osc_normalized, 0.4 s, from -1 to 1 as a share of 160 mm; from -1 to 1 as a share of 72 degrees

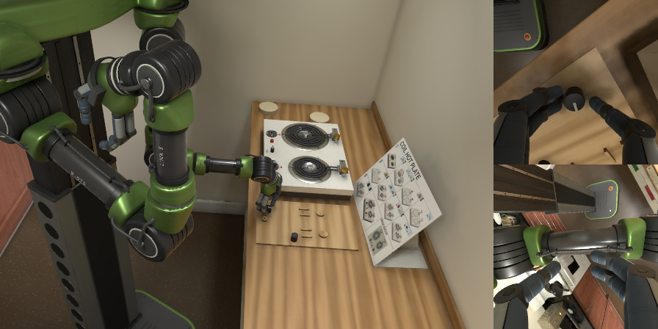R 303 -214 1597, -47 -1 -88, 88 0 -47, 40, tips 0 -29 145, 12 28 146, -12 28 146. L 343 475 890, 0 0 -100, 17 99 0, 36, tips 0 27 145, 12 -26 147, -12 -26 147. Base. Camera 849 -649 2049, -38 69 -62, 85 52 6

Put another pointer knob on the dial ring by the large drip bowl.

[0.000, 0.000, 0.000, 0.000, 0.000, 0.000, 0.36, 0.000, 0.000, 0.000, 0.000, 0.000, 0.000, 0.000, 0.000, 0.000, 0.000, 0.000, -0.002, 0.000, 0.000, 0.000, 0.57, 0.000, -0.025, 0.000, 0.000, 0.032, 0.001, 0.000, 0.038, -0.001, 0.000, 0.000, 0.000]
